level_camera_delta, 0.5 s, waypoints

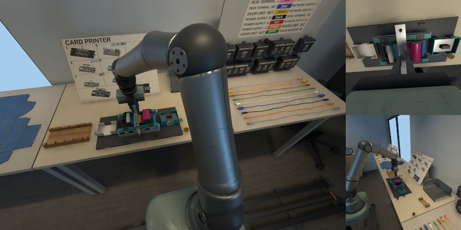R -181 529 469, 1 100 0, 98 -1 20, 13. Base. Head -11 50. Camera 672, 0 77 64, 100 0 0

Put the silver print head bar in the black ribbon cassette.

R499509500500500500487 B500500500
